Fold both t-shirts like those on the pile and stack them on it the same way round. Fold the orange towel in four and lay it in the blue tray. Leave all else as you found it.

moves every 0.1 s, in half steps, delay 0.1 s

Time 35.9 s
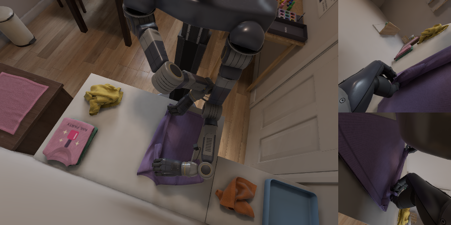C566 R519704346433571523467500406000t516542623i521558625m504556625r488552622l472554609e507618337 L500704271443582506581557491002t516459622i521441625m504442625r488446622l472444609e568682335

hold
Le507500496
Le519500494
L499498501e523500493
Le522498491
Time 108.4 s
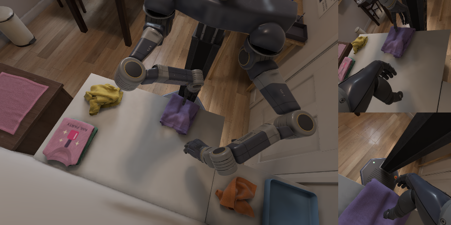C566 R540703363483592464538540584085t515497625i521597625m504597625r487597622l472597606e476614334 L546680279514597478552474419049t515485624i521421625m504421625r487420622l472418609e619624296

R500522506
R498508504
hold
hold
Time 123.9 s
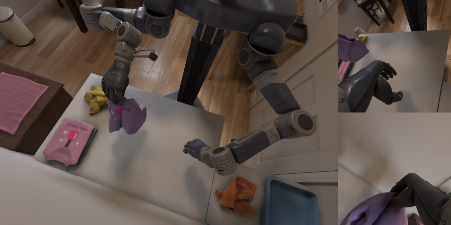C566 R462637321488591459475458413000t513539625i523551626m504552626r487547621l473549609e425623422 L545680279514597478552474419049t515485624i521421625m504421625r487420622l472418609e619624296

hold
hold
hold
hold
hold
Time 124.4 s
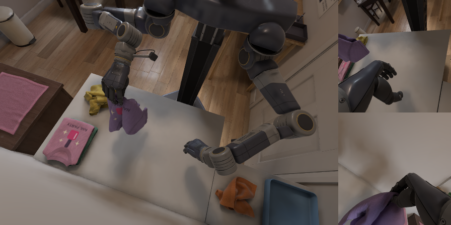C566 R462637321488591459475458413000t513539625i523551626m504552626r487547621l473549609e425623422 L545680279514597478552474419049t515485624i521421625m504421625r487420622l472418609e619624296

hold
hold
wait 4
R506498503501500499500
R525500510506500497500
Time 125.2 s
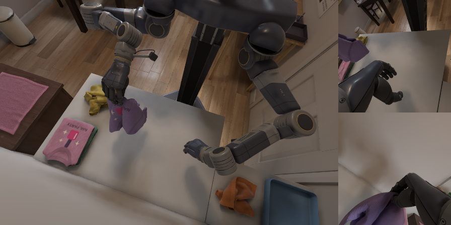C566 R463637321488591460475458413000t513539625i523551626m504552626r487547621l473549609e424623422 L545680279514597478552474419049t515485624i521421625m504421625r487420622l472418609e619624296

R546500515513500496500
R556500517516502496500
R557500518517502495500e492448432 Le496500498
R556502520516502494500e497450435
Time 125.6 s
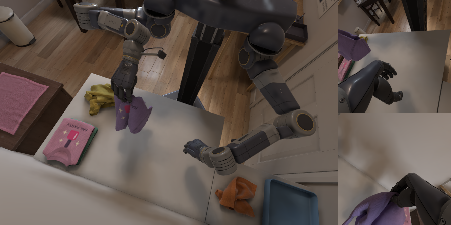C566 R473637325491595470473468409000t513539625i523551626m504552626r487547621l473549609e422614409 L545680279514597478552474419049t515485624i521421625m504421625r487420622l472418609e619624296

R554504521516502494500
R554506521517500495500
R554508521517500495500
R554508521517502495500
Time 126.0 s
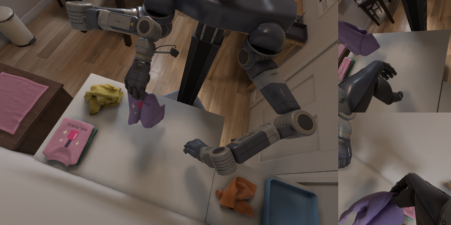C566 R485639330494598482471481406000t513539625i523551626m504552626r487547621l473549609e424605394 L545680279514597478552474419049t515485624i521421625m504421625r487420622l472418609e619624296

R553508522516502494500e522480423
R553510522516502494500e525488423
R551512524517500495500e529482431
R551512524517500495500
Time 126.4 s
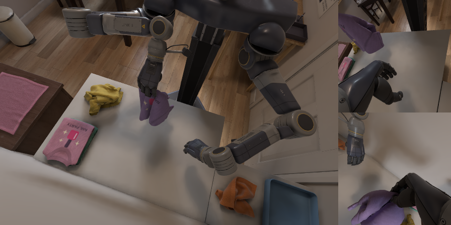C566 R497642335498600494469494405000t513539625i523551626m504552626r487547621l473549609e429601378 L545680279514597478552474419049t515485624i521421625m504421625r487420622l472418609e619624296

R551512524517502495500e531468445
R550514525517502495500e533468451
R548514526516502494500e535482452
R548516526516502494500e536490451
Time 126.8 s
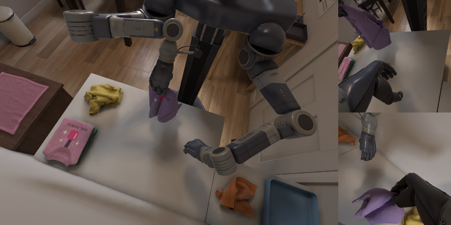C566 R508645341502600507468507406000t513539625i523551626m504552626r487547621l473549609e437595366 L546680279514597478552474419049t515485624i521421625m504421625r487420622l472418609e619624296

R547518525514502495500
R544524525516502494500
R540530523517502492500
R526538514517502492500
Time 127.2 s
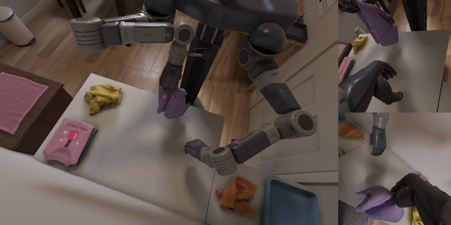C566 R517650346507598519467520408000t513539625i523551626m504552626r487547621l473549609e445595356 L546680279514597478552474419049t515485624i521421625m504421625r487420622l472418609e619623296

R511546501516502494500
R498550486514500495500
R488548475510500496500
R484546471507500496500e476530519
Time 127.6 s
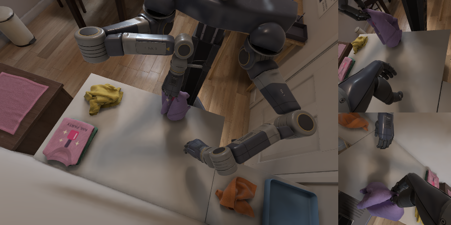C566 R518661344510595529467531411000t513539625i523551626m504552626r487547621l473549609e443603355 L546680279514597478552474419049t515485624i521421625m504421625r487420622l472418609e619623296

R484544468506500497500
R486544467506500497500
R486544467506500497500
R485544465506500497500
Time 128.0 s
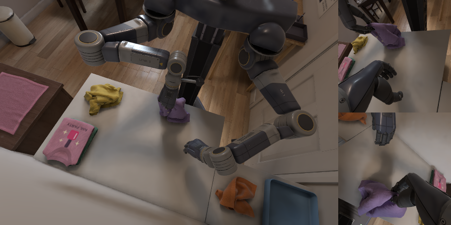C566 R515671336512593535468537413000t513539625i523551626m504552626r487547621l473549609e440610358 L546680279514597478552474419049t515485624i521421625m504421625r487420622l472418609e619624296

R485542465506500497500
R483540464506502497500
R483540464506502497500e496516504
R485538462504500499500
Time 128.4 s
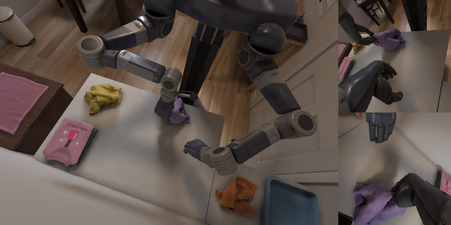C566 R511680328515591540468542415000t513539625i523551626m504552626r487547621l473549609e439615359 L546680279514597478552474419049t515485624i521421625m504421625r487420622l472418609e619624296

R483536461504500499500
R482534460506500497500
R482534460506500497500
R481534458503500497500
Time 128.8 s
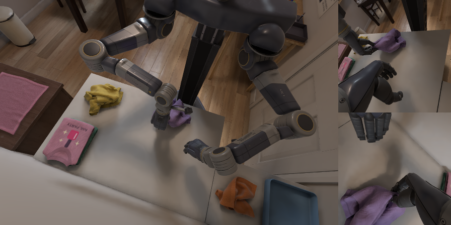C566 R508688319516588544469547417000t513539625i523551626m504552626r487547621l473549609e440620358 L546680279514597478552474419049t515485624i521421625m504421625r487420622l472418609e619624296

R482532457503500497500
R482530457504500499500e513514488
R482530457504500499500e515512487
R479528457e515514487
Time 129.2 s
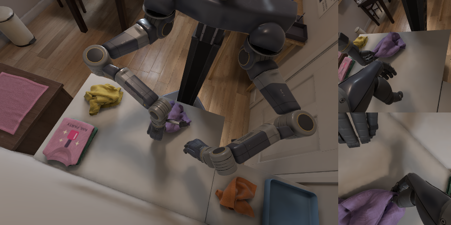C566 R504695309517587547470550419000t513539625i523551626m504552626r487547621l473549609e442623356 L546680279514597478552474419049t515485624i521421625m504421625r487420622l472418609e619623296

R479528454501500499500e516516485
R479524454504500499500e521516481
R482522457504500499500e522512480
R489512473e515506487
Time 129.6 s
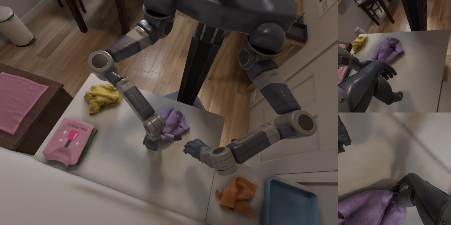C566 R499701299518585550471553421000t513539625i523551626m504552626r487547621l473549609e446627353 L546680279514597478552474419049t515485624i521421625m504421625r487420622l472418609e619624296

Re506502495
hold
hold
hold
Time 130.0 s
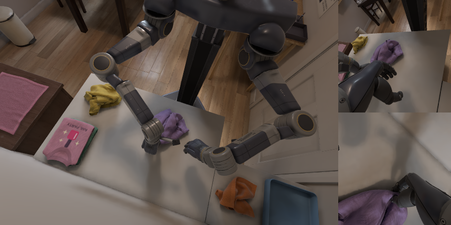C566 R499701297518585550471553420000t513539625i523551626m504552626r487547621l473549609e447627352 L546680279514597478552474419049t515485624i521421625m504421625r487420622l472418609e619624296

hold
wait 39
R499502499t503515495i498491497m501496498 L510496499501488501500t500501500m500499500
R497504494t502510497i498495499m501498499r500503500l500503500 L520492495501474504500i500499500l500499500
R496506493t502497499i499510501m500508499r500511501l499514501 L527492494503470506500t500501500
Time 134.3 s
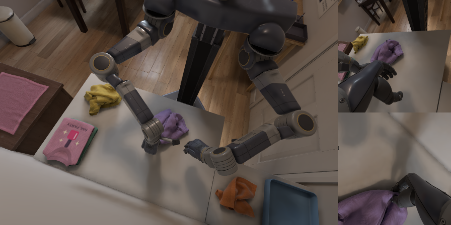C566 R499702297518585550471553420000t514538625i522551626m504552626r487547621l473549609e447627352 L547680278514597480557475422050t515486624i521421625m504420625r487420622l472418609e622624298

R496506493t502501499i499504500m500503499r500507500l501505500 L527492494505470506500t500501500m500499500r500499500
R497504494t502493499i500513499m500511500r501508500l500511500 L524492494505470506500
R496500490t501498499i500508498m500502500r500503500l500502499 L526492493503472506500t500501500i500499500m500499500l500499500
R489484473493500501500t501490499i500514498m500509500r500509500l500509500 L526492493503472506500e533502518
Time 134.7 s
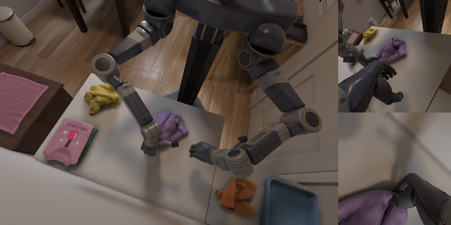C566 R498703295518585550471553420010t515534624i521558626m504560625r488557621l473561610e448628351 L553678277514598486575481436052t515486624i521420625m504419625r487419622l472417609e631626302

R483464461487500504500t500497500i500503500m500502500r500505500l500504500 L524492494504470504500t500501500i500499500m500499500r500499500e534498520
R493446477481494506500t500490500i500508500m500510500r500512500l500511500 L526492496504470504500
R510436505478488506500t499495500i500503500m500505500r500507500l500506500 L527492494504472504500t500501500i500499500l500499500
R522434524478484506500t500492500i500507500m500508500r500509500l500508500 L526492496503472506500
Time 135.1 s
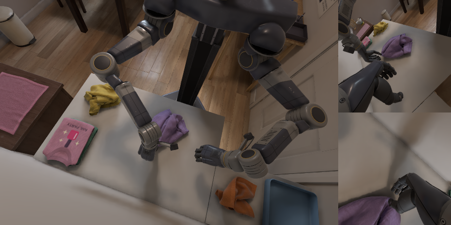C566 R496695289514590541472543414026t515526624i521568625m504567625r488568622l473570610e446622352 L558677275512599492588485454053t515487624i521419625m504419625r487418622l472416609e638627307

R531440534478482506500t500497500i500503500m500503500r500503500l500503500e482460513 L526492496503470506500t500501500i500499500m500499500r500499500
R541456539478482506500t500496500i500505500m500505500r500504500l500505500 L524492494504470504500e530500524
R543474542480480505500t500497500r500503500 L523492493504472504500
R548488543482476501500 L516494496503484503500
